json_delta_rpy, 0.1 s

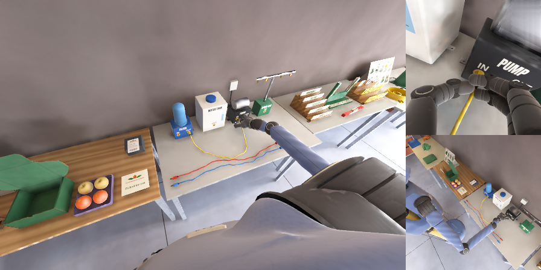R 803 -667 53, 80 -4 -59, 16 -94 29, 0, tips 0 -9 158, 15 1 157, -15 11 160. Base. Head -24 49. Camera 124 -40 890, 60 -26 -76, -41 -91 0

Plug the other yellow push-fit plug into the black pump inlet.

{"arm": {"position": {"x": -1.1, "y": -0.2, "z": 0.2}, "thumb": {"thumb_x": 0.0, "thumb_y": -1.1, "thumb_z": 1.2}}, "base": {"forward": 0.3, "left": 0.0, "turn_left": 0.1}}
